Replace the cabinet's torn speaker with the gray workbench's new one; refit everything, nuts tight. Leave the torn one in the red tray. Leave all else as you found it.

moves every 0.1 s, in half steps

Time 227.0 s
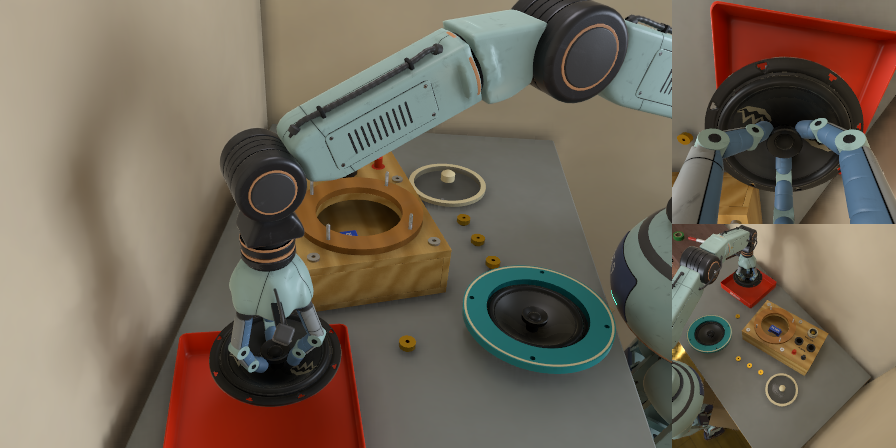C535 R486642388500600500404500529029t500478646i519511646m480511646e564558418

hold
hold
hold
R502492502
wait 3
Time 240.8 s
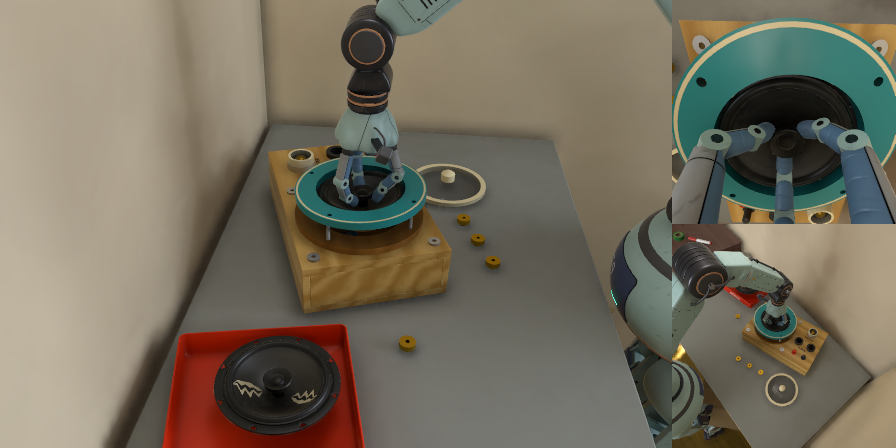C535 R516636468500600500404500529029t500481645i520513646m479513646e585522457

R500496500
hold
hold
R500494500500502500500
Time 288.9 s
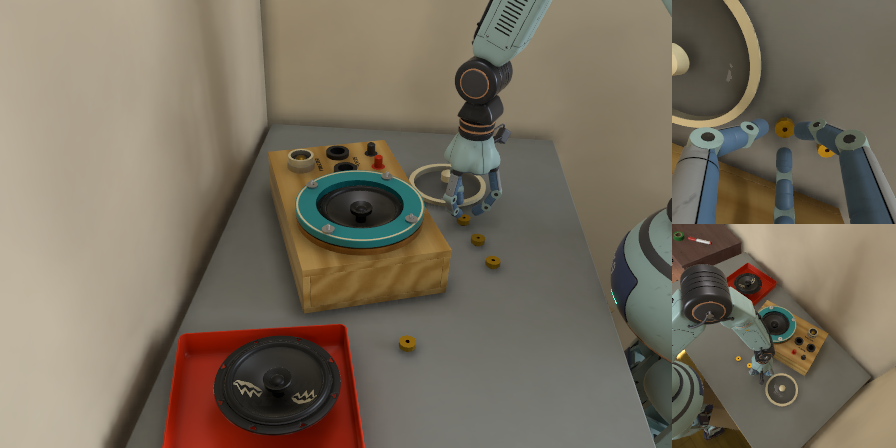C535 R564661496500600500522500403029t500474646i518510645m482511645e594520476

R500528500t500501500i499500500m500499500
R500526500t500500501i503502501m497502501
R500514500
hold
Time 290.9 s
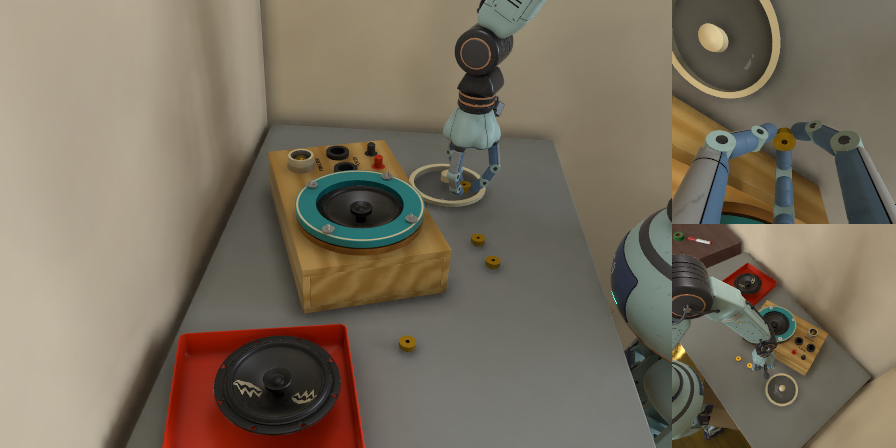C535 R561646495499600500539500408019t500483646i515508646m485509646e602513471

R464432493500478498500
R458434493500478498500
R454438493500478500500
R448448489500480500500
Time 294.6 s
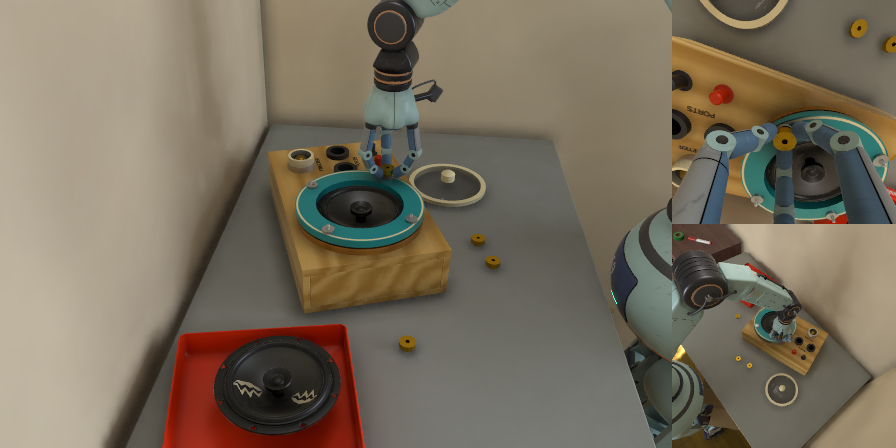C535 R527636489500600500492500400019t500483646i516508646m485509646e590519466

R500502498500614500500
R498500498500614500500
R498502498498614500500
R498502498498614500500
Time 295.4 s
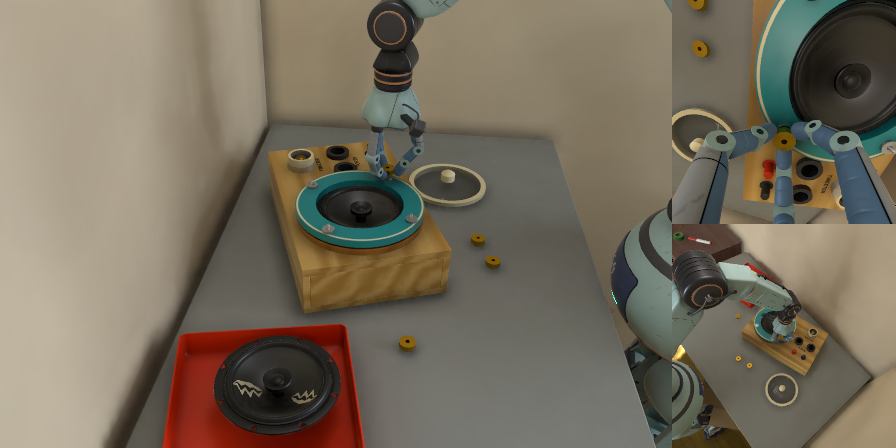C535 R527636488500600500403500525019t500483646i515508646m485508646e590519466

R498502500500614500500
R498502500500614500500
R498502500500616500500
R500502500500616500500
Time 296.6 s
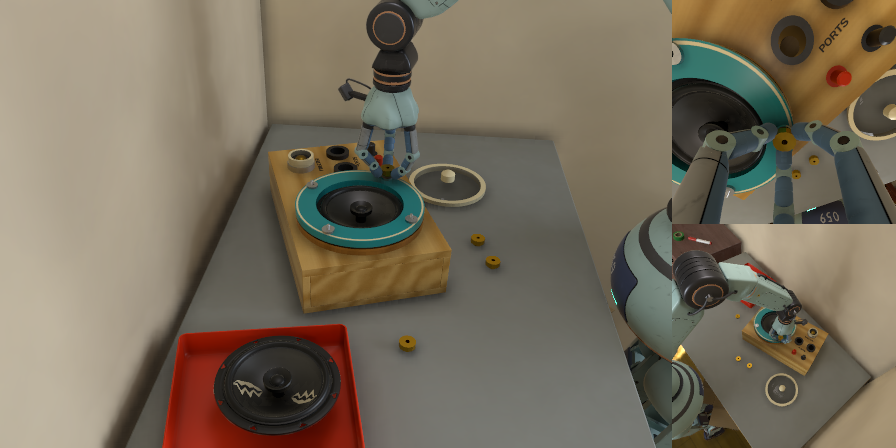C535 R526636488500600500596500527019t500483646i515509646m485509646e590520466

R502502500500606500500
R500502498500566500500
hold
hold
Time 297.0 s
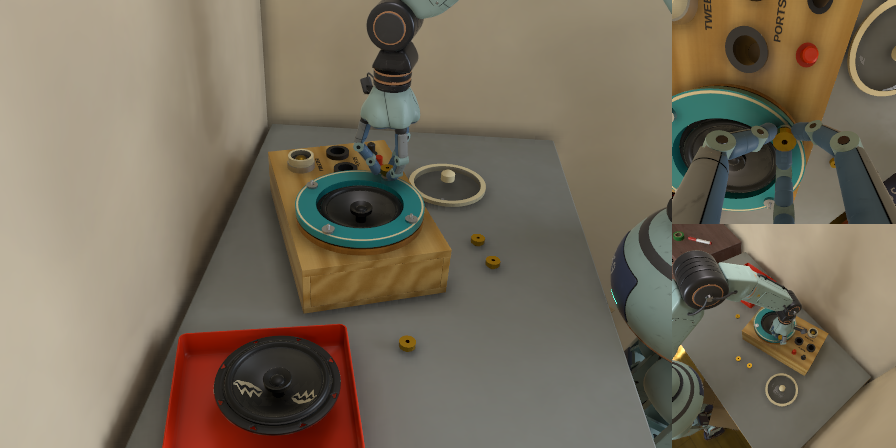C535 R526636488500600500599500487019t500483646i515509646m485509646e590520466

R500502498500500500500
hold
hold
R500502500500494500500t500507497i490497495m509494495
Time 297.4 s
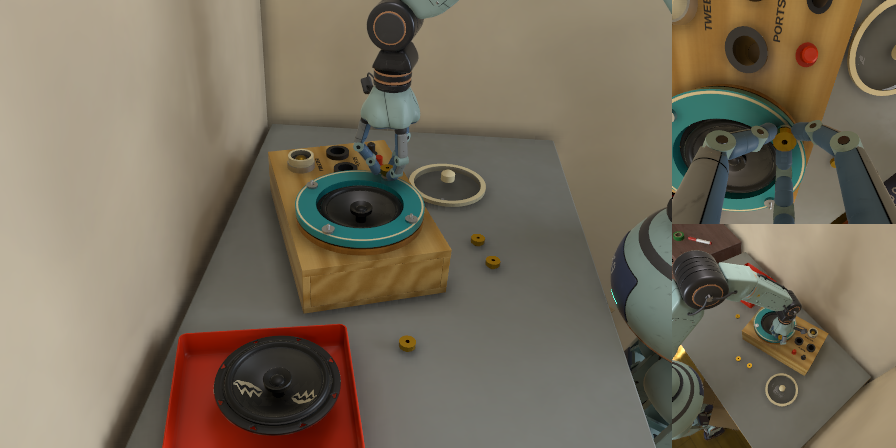C535 R526636488500600500599500487019t500483646i515509646m485509646e590520466

R500502500500482500500t500502499i497499499m503498499
R502502498500442500500t500499500i501500500m499501500
R502502498500402500500t500497500i503501500m498502500
R500502500500384498500t500496500i504502500m496503500
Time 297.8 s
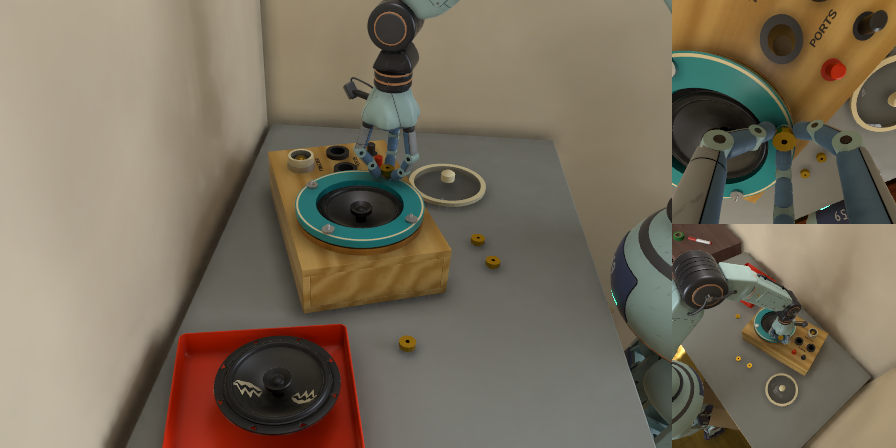C535 R527636488500600500592500539024t500480646i517510646m483510646e590519466

R500500500500380500500m497502500
R500500500500384500500t500498500
R500500500500384500500t500498500
R500500500500382500500i501500500
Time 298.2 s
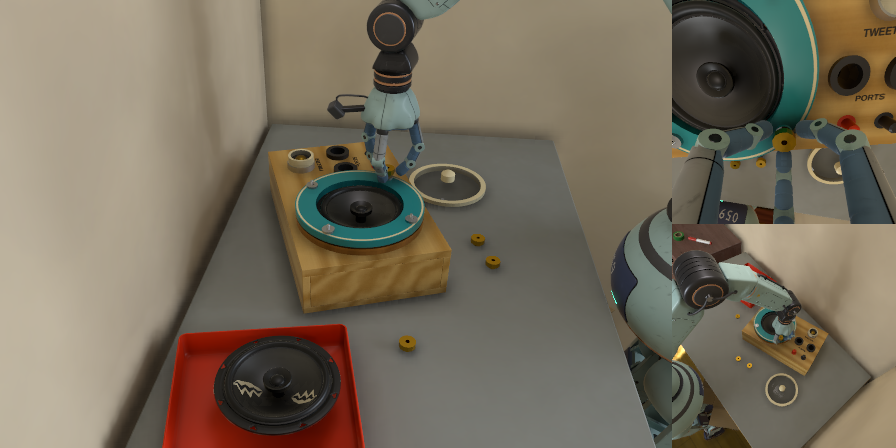C535 R526636488500600500528500596030t500477646i520512646m480511646e590520466

R500500500500384500500
R500500500500382500500
R500500500500384500500
R500500500500380500500
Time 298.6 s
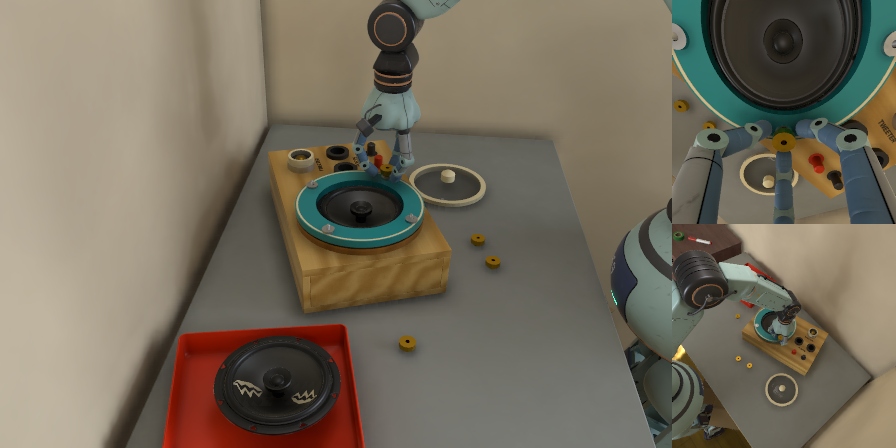C535 R526636488500600500442500581030t500477646i520511646m480511647e590519466

R500500500500382500500
R500500500500384498500
R500500500500382498500
R500502500500384500500
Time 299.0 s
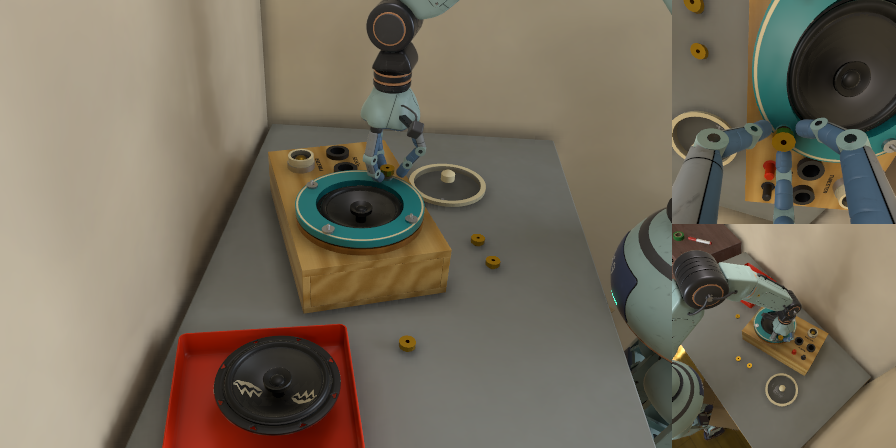C535 R526636488500600500400500506030t500477646i520511647m480511647e590520466

R500502500500384500500
R500500500500382500500
R500500500500382500500
R500500500500382500500
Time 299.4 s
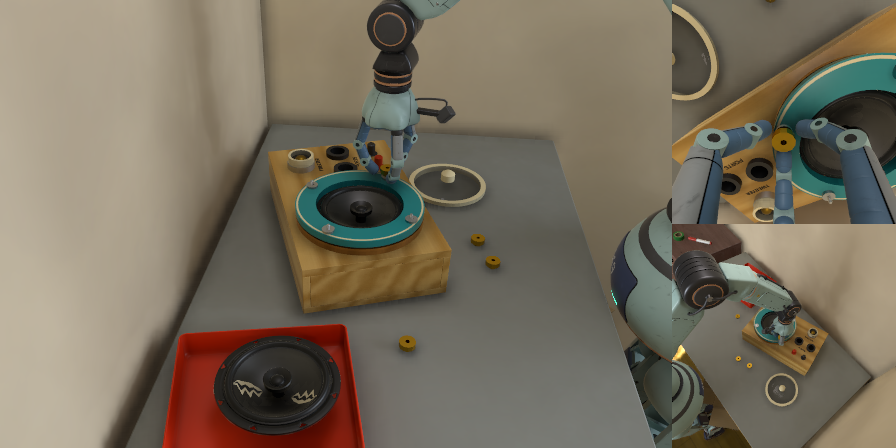C535 R526636488500600500433500426030t500477646i520511647m480511647e590520466

R500500500500382500500
R500500500500382500500
R500500500500380500500
R500500500500382500500
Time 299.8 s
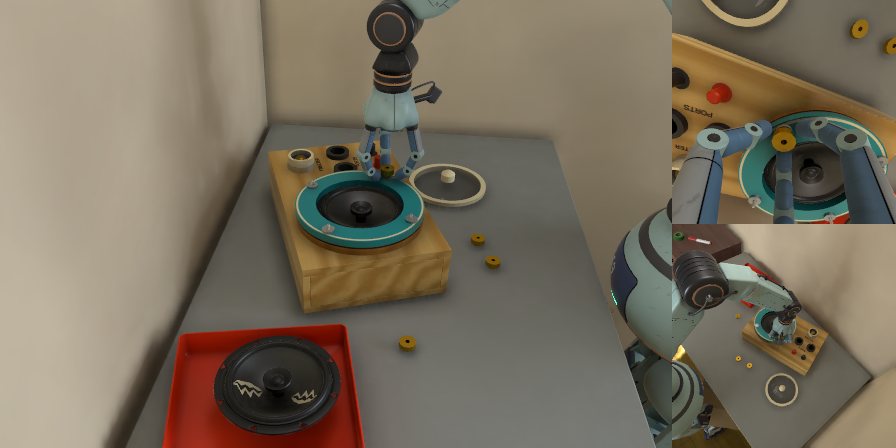C535 R526636488500600500516500401030t500477646i520511647m480511647e590520466

R500500500500382500500
R500500500500382500500
R500500500500390500500
R500500500500432500500
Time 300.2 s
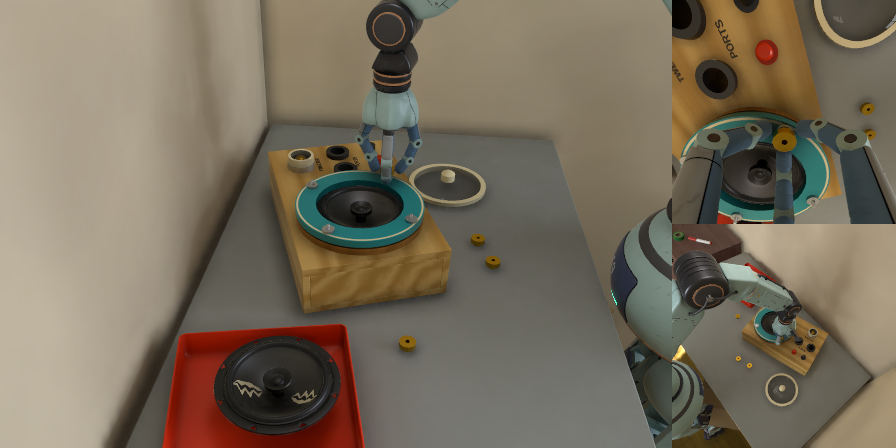C535 R526636488500600500583500444030t500477646i520511647m480511647e590520466

hold
hold
hold
Rt500504500i496498500m504498500
R500500500500502500500
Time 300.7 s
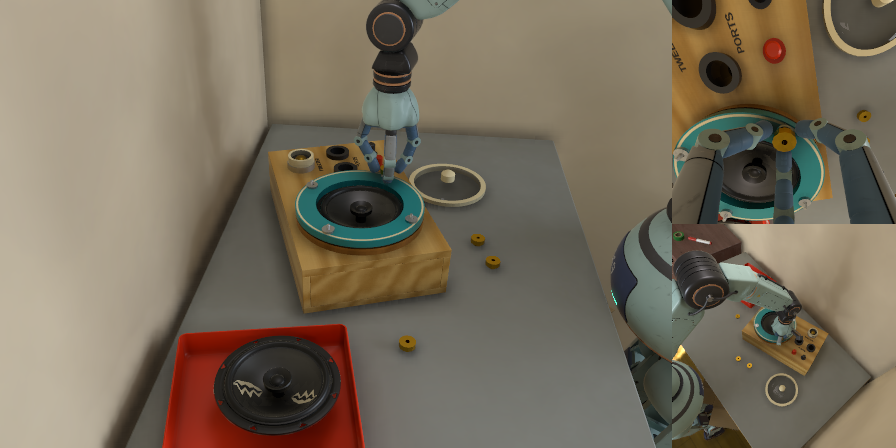C535 R526636488500600500585500448027t500479646i519511647m482510647e590520466

R500502500500508500500t500504500i496498500m504498500
R500502500500518500500t500504500i496498500m504498500
R500500500500556500500t500504500i498499500m504498500
R500500500500596500500t500501500i497499499m502498499
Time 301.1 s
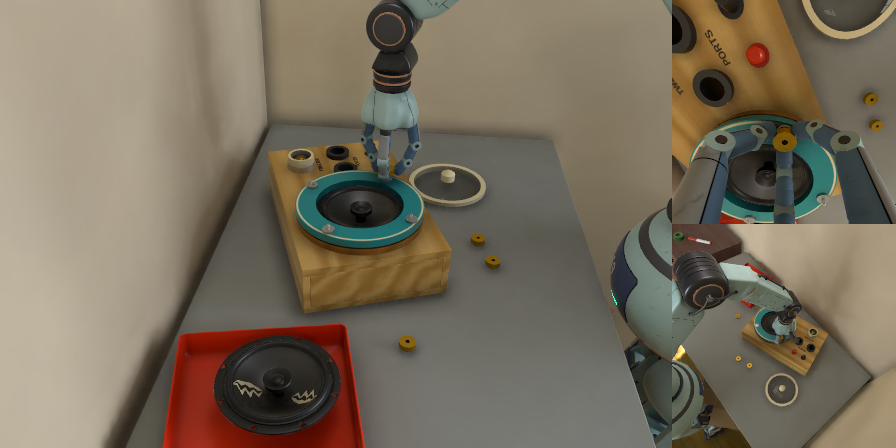C535 R526636488500600500565500424021t500482647i517509647m485509647e590520466

R500500500500614500500t500504497i492496496m506496496
R500502500500618500500t500508496i488494494m510494494
R500500500500616500500m510494494
R500500500500618500500
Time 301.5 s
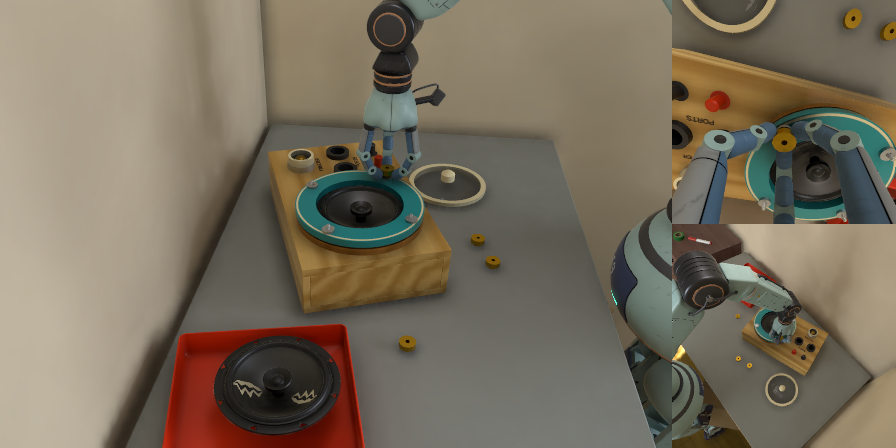C535 R526636488500600500481500402019t500482646i516508646m486508646e590520466

R500500500500618500500
R500500498500616500500m509494495
R500500498500618500500
R500500500500616500500
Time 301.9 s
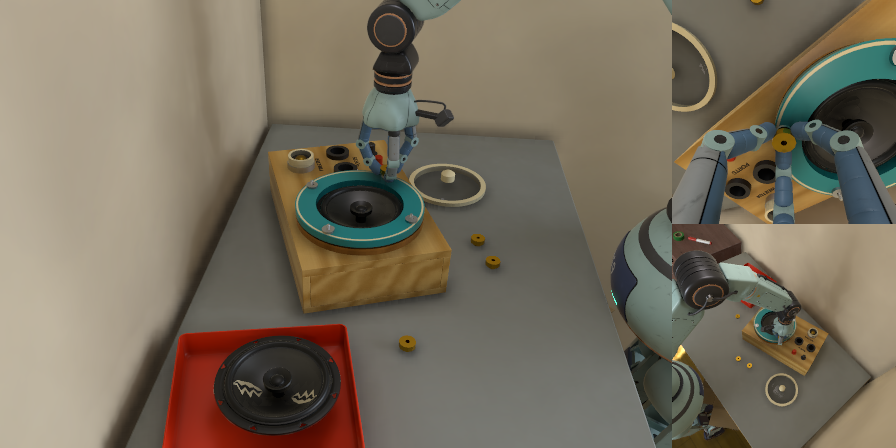C535 R526636488500600500412500452019t500482646i515508646m485508646e590520466

R500500500500616500500
R500500500500618500500
R500500500500618500500
R500500500500618500500
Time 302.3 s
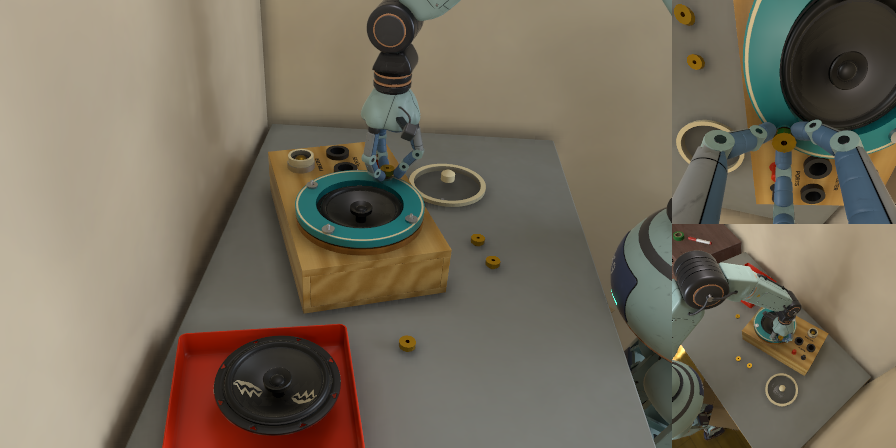C535 R527637488500600500408500539019t500482646i515508646m485508646e590520466

R500500498500616500500
R500500500500616500500
R500500500500618502500
R500500500500616502500
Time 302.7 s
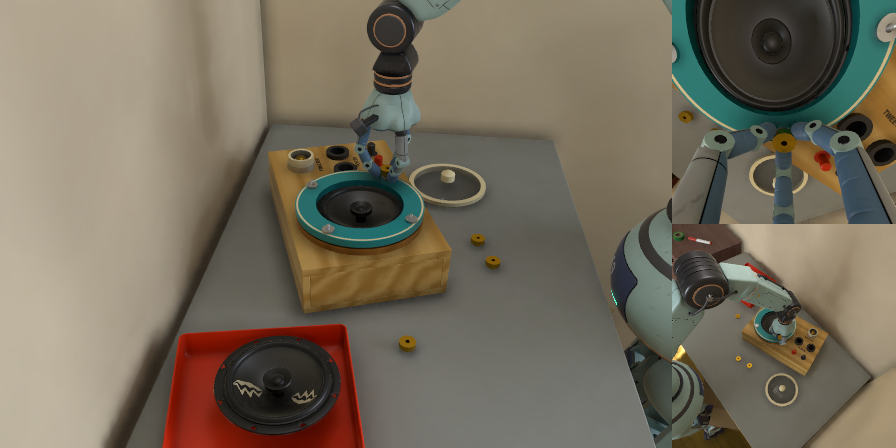C535 R527637488500600500472500596019t500482646i515508646m485508646e590520466

R500500500500616500500
R498500500500618500500
R500500500500616500500
R500500500500616500500
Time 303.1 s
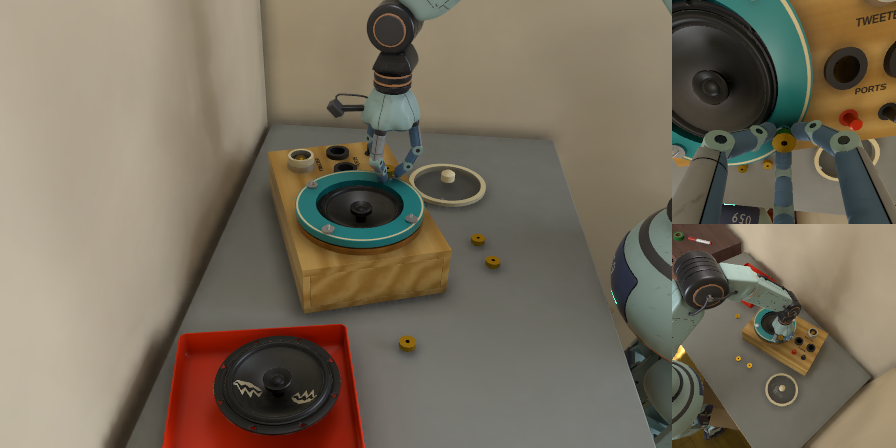C535 R526637488500600500557500582019t500482646i515508646m485508646e590520466

R500500500500620500500
R500500500500618500500
R500500500500618500500
R500500500500608500500
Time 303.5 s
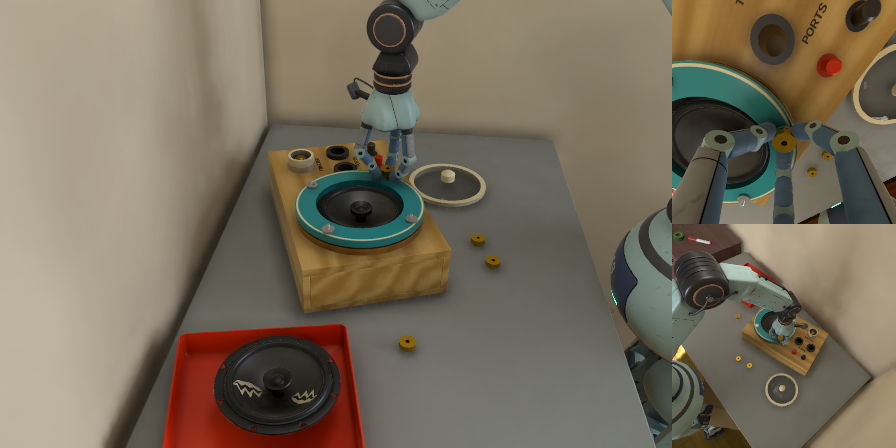C535 R526637488500600500600500508019t500482646i515508646m485508646e590520466

R500500500500568500500
hold
R500500500500504500500
hold
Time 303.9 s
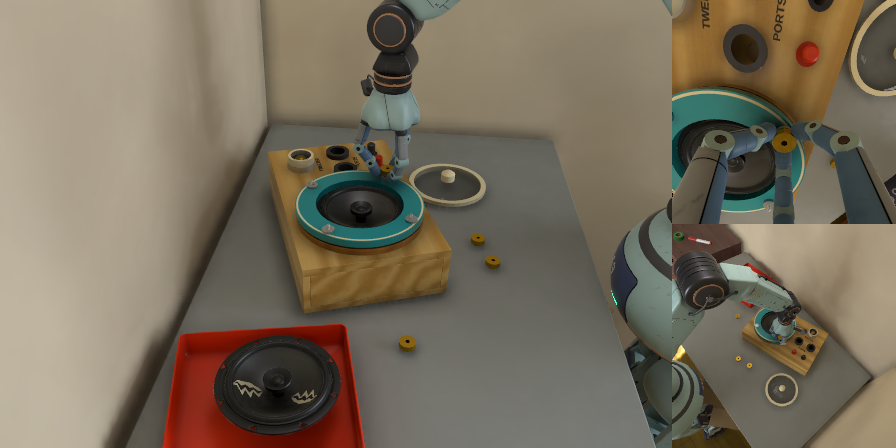C535 R526637488500600500599500487019t500482646i515508646m485508646e590520466

hold
R500500500500494500500t500506497i492496496m508496496
R500500500500482500500t500502499i497499499m503499499
R500500500500444500500t500499500i501500500m499501500
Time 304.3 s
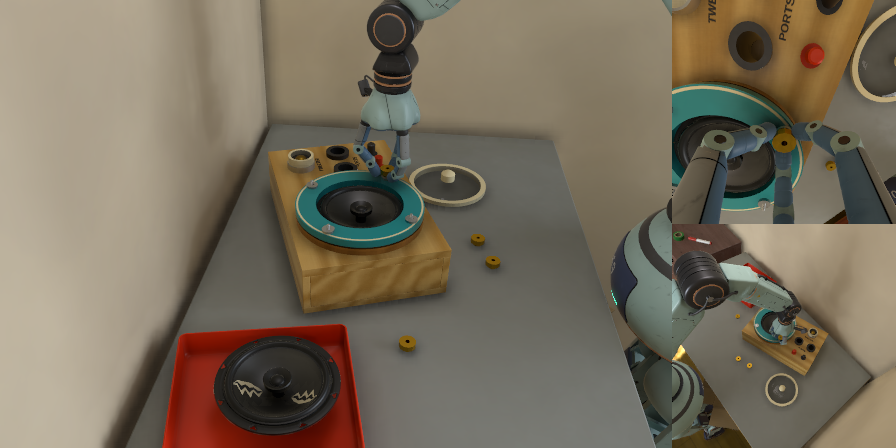C535 R526637488500600500600500499020t500482646i515509646m484508646e590520466

R500500500500404500500t500497500i503501500m497502500
R500500500500386500500t500496500i504501500m497502500
R500500500500384500500
R500500500500382500500i502501500
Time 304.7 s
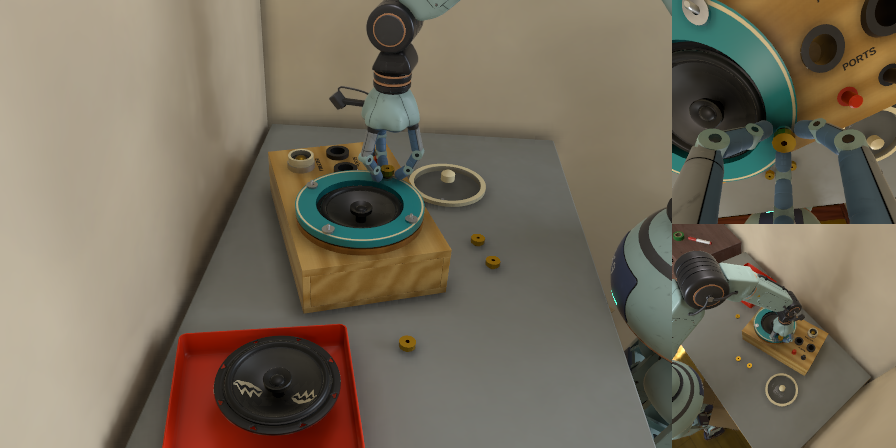C535 R526637488500600500567500574028t500478646i519510646m481510646e590520466

R500500500500382500500i501501500m499501500
R500500500500382500500t500499500i501501500m499501500
R500500500500384500500m499501500
R500500500500382500500
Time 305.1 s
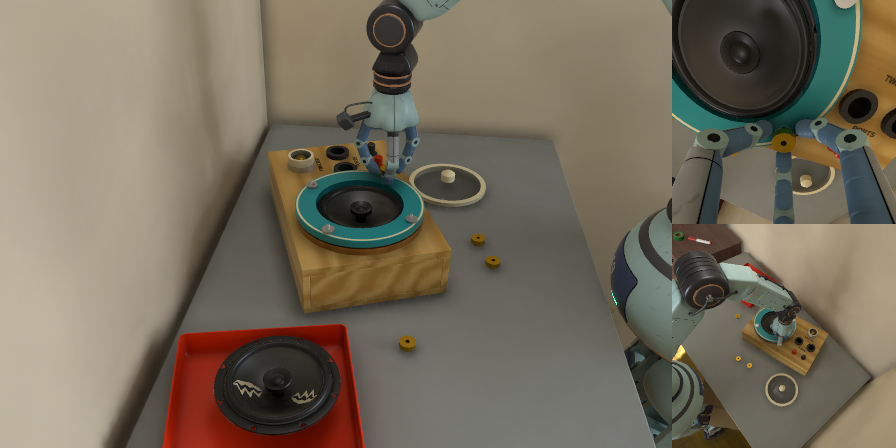C535 R526637488500600500483500599030t500477646i520511647m480511646e590520466

R500500500500382500500
R500500500500384500500
R500500500500382500500
R500500500500382500500
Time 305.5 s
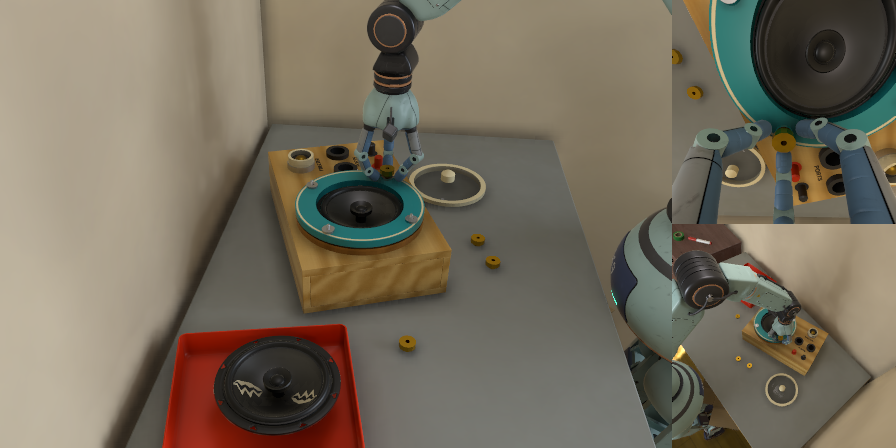C535 R526637488500600500413500549031t500477646i520511647m480511646e590520466

R500500500500384500500
R500500500500384500500
R500500500500384500500
R500500500500384500500
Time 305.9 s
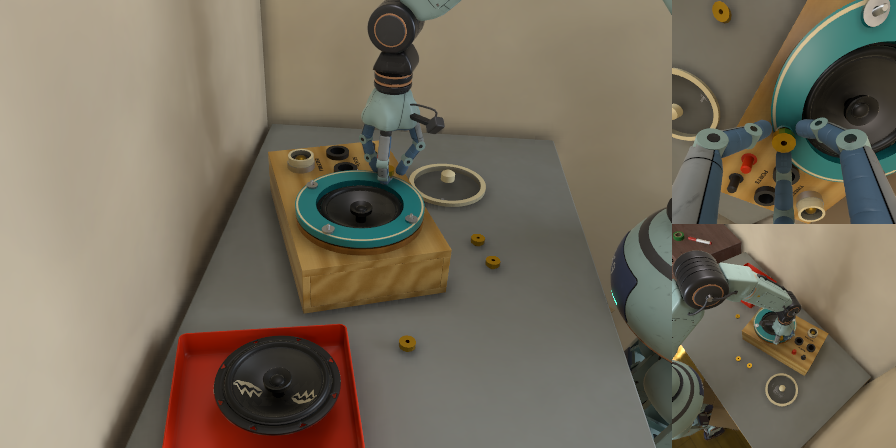C535 R527637488500600500407500463031t500477646i520511647m480511646e590520466

R500500500500380500500
R500500500500382500500
R500500500500384500500
R500500500502384500500
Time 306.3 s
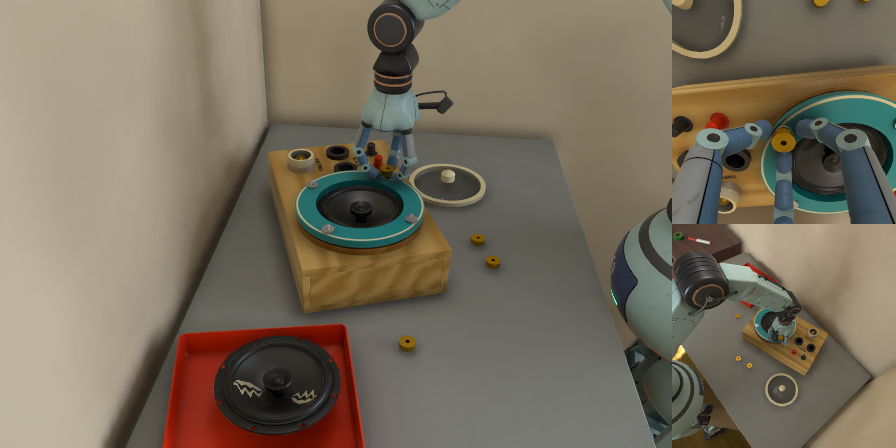C535 R526637488500600500472500404031t500477646i520511647m480511646e590520466

R500500500502382500500
R500500500500384500500
R500500500500384500500
R500500500500384500500
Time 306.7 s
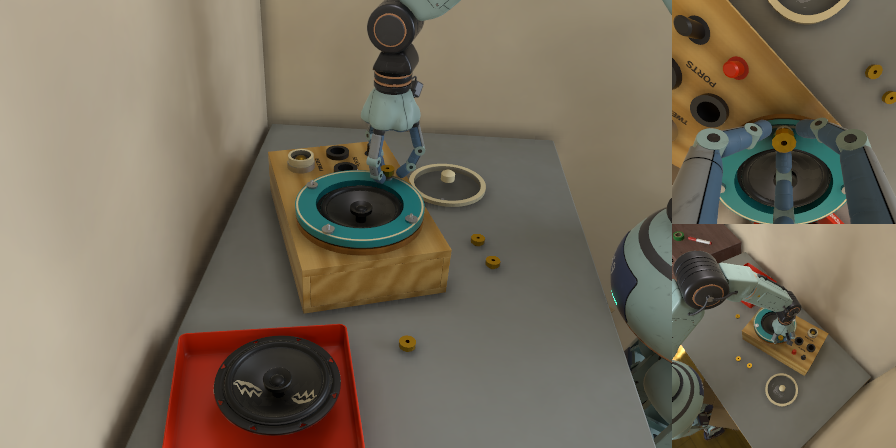C535 R526637488500600500556500417031t500477646i520511647m480511646e590520466

R500500500500392500500
R500500500500432500500
R500500500500476500500
hold
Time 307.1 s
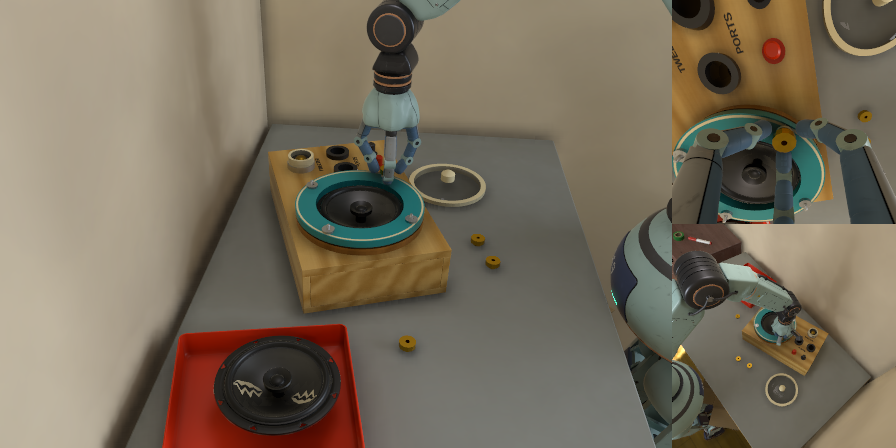C535 R526637488500600500585500447031t500477646i520511647m480511646e590520466

hold
Rt500504500i496498500m504498500
R500500500500502500500
R500500500500508500500t500504500i496498500m504498500
R500500500500520500500t500504500i496498500m504498500
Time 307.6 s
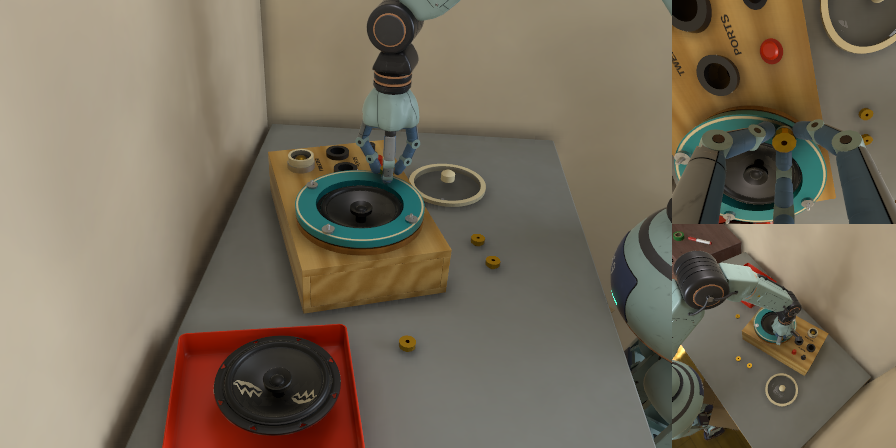C535 R526637488500600500582500443023t500481646i517509647m483510647e590520466

R500500500500556500500t500504500i496498500m504498500
R500500500500596500500t500500499i498499499m501499499
R500500500500614500500t500503498i494497497m505497497
R500500500500618500500t500507497i490495495m509494495
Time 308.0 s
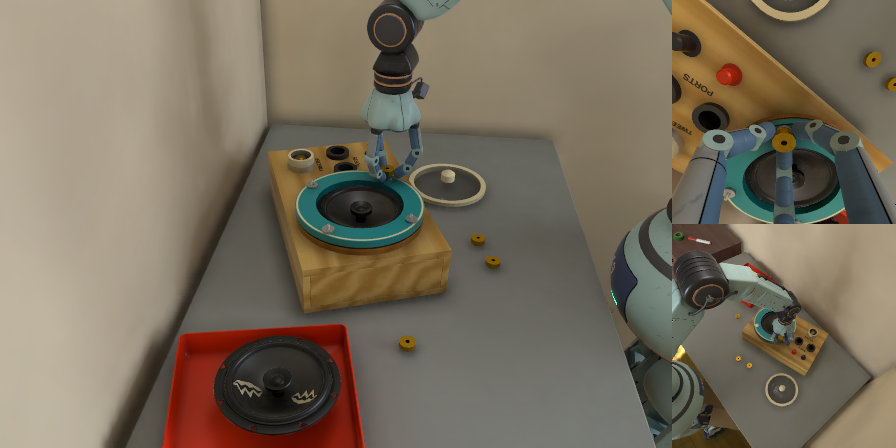C535 R526637488500600500526500403021t500481646i516508647m485509646e590520466

R500500500500616500500t500509496i488494494m510493494
R500500500500618500500
R500500500500618500500m510494495
R500500498500618500500t500507497
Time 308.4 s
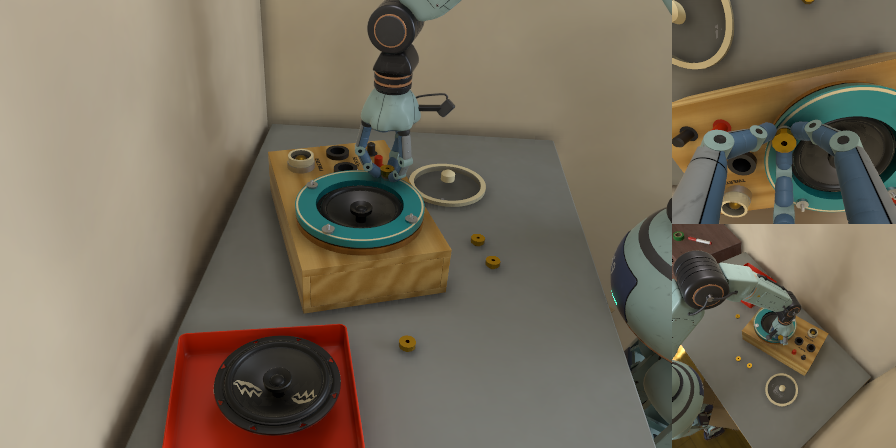C535 R527637488500600500441500420019t500482646i515508646m485509646e590520466

R500498498500618500500
R500498500500616500500
R498500500500616500500
R500500500498618500500
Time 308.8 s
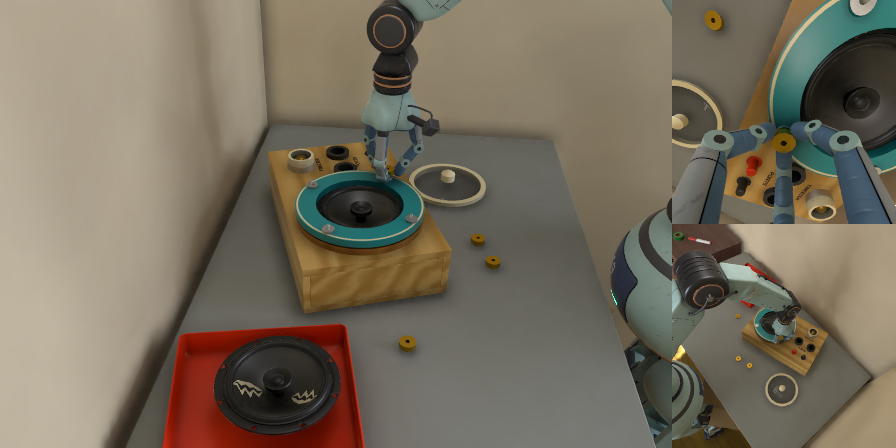C535 R526637488500600500400500496019t500482646i515508646m485509646e590520466

R500498500498618500500
R500498500500616500500
R500500500500618500500
R500498500500618500500t500508497i489496495
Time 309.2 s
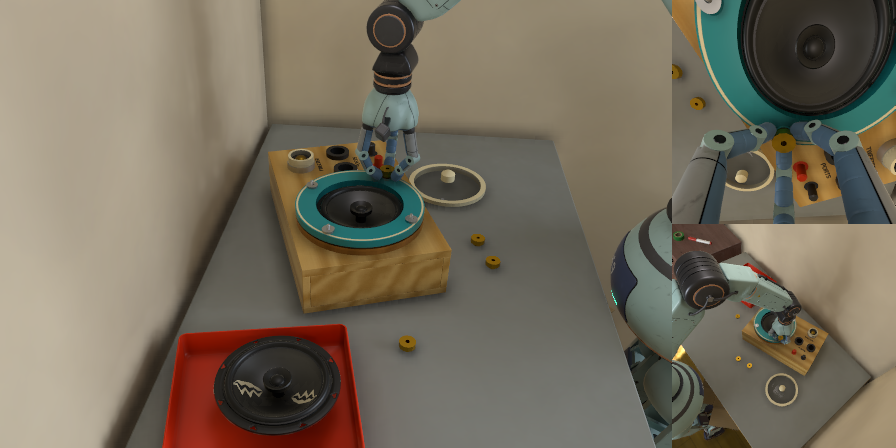C535 R526637488500600500434500575019t500482646i515508646m485509646e590520466

R500498500500616500500
R500500500500616500500
R500498500500616500500
R500498500500616500500
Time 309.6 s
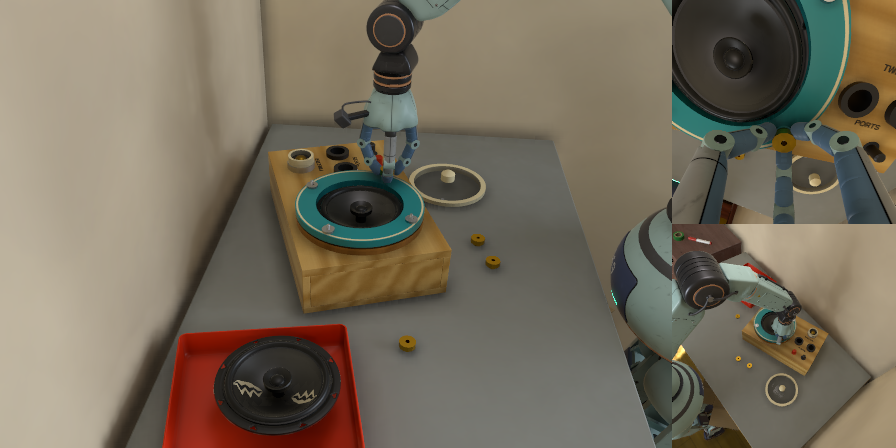C535 R526637488500600500516500599019t500482646i515508646m485509646e590520466

R500500500500618500500
R500498500500618500500
R500498500500616500500
R500498500502618500500
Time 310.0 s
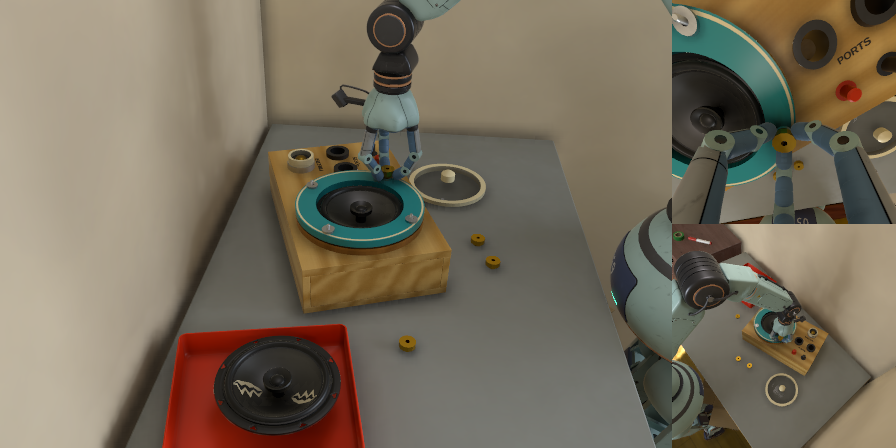C535 R526637488500600500587500549019t500482646i515508646m485509646e590520466

R500498500502618500500m510493495
R500498500500610500500
R500498500500566500500
R500498498500524500500
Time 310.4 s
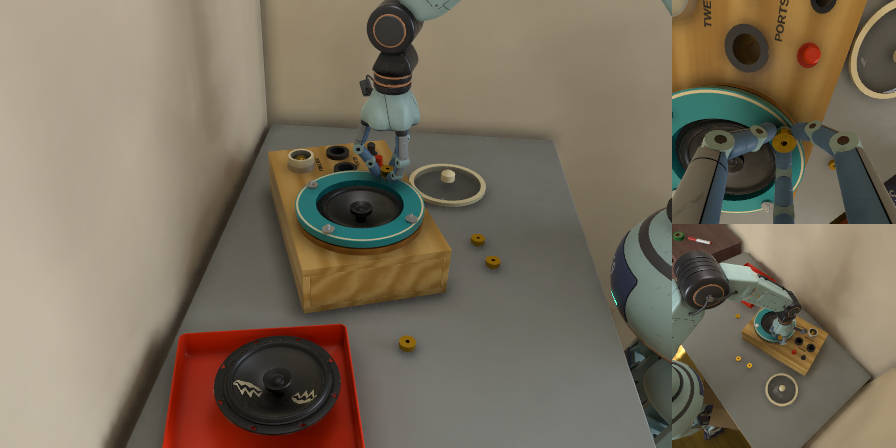C535 R526637488500600500599500488019t500482646i515509646m485509646e590520466

hold
hold
R500498500500494500500t500506498i492496496m507495496
R500498500500484500500t500502499i497499499m503498499
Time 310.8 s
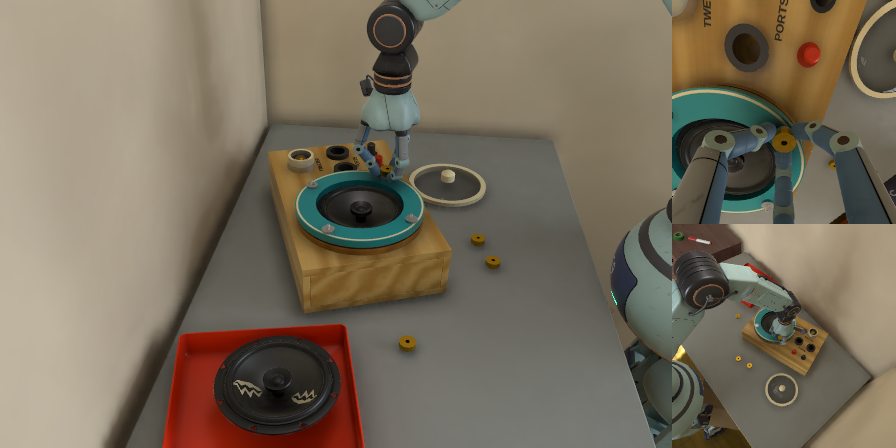C535 R526637488500600500600500491020t500482646i515509647m484508646e590520466

R500500500500448500500t500499500i501500500m499501500
R500500500500410500500t500497500i503501500m498502500
R500500500500392500500t500496500i504502500m497502500
R500500500500388500500i503501500
